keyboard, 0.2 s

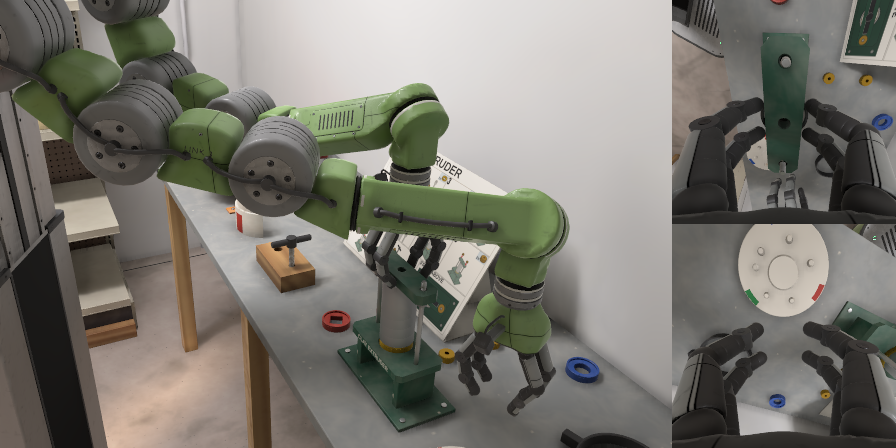R 236 594 667, 0 100 0, -78 0 63, 41, tips 19 -29 147, 18 28 146, -18 29 147, -18 -28 147. L 116 529 866, -1 100 0, 90 1 44, 43, tips 19 30 147, 18 -30 147, -18 -29 147, -18 30 146. Base. Camera 756, 1 46 89, 100 -2 0

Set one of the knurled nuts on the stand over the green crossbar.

R> x1 L> z3
